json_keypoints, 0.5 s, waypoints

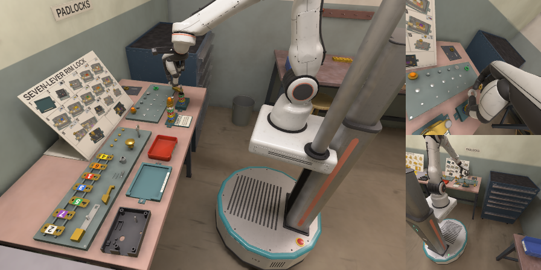R 616 15 954, 0 0 -100, 70 -71 0, 10, tips 24 45 154, 25 89 157, 9 63 96, -14 59 85, -31 57 78. Base. Camera 148 850 1443, 26 -72 -65, -93 -36 3
{"arm": {"points": [615.5, 15.4, 1073.8, 605.3, 26.0, 953.8, 626.0, 5.0, 953.8], "thumb": [24.0, 44.7, 154.3], "index": [24.7, 88.6, 156.9], "middle": [9.1, 62.5, 96.1], "ring": [-14.3, 58.6, 85.3], "little": [-30.9, 57.1, 77.8]}, "base": [0.0, 0.0, 0.000]}

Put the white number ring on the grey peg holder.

{"arm": {"points": [664.4, 40.9, 984.1, 658.0, 48.2, 864.0, 672.0, 33.9, 864.1], "thumb": [24.7, 49.2, 152.9], "index": [25.7, 85.1, 154.9], "middle": [9.2, 63.6, 91.4], "ring": [-14.2, 60.0, 81.7], "little": [-30.5, 58.4, 73.9]}}
